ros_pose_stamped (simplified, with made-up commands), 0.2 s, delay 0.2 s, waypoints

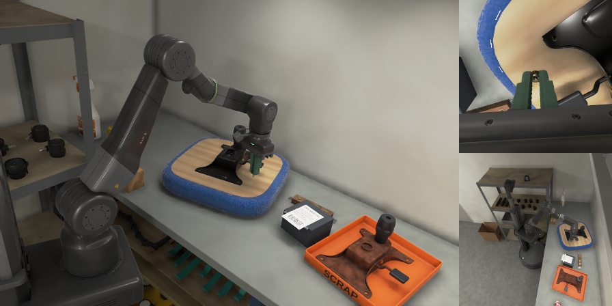R 623 82 1062, 1 0 -100, -14 99 0, 10. Base. Camera -21 -822 1711, 45 76 -47, 88 -46 9
pose: {position: {x: 0.6233, y: 0.0823, z: 1.0624}, orientation: {x: -0.069, y: 0.998, z: 0.000, w: 0.004}}
gripper: {position: 0.0096}
base: {forward: 0.0000, left: 0.0000, turn_left: 0.000}

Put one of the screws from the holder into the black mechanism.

pose: {position: {x: 0.5804, y: 0.1101, z: 1.0510}, orientation: {x: -0.089, y: 0.996, z: 0.002, w: 0.000}}
gripper: {position: 0.0073}
base: {forward: 0.0005, left: 0.0010, turn_left: 0.000}
